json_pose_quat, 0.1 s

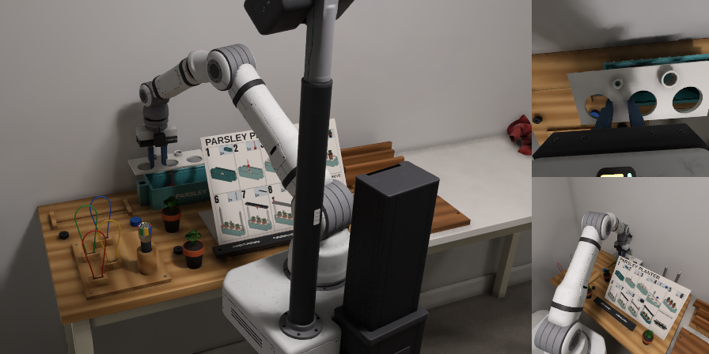R 710 106 132, 1 1 -100, -17 -99 -1, 25. Base. Camera -875 784 984, 74 -49 -46, -55 -84 3
{"arm": {"position": [0.710, 0.106, 0.132], "rotation": [0.004, -0.996, 0.086, -0.006], "gripper": 0.025}, "base": [0.000, 0.000, 0.000]}

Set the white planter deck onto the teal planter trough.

{"arm": {"position": [0.706, 0.067, 0.126], "rotation": [0.001, -0.996, 0.086, -0.006], "gripper": 0.000}}
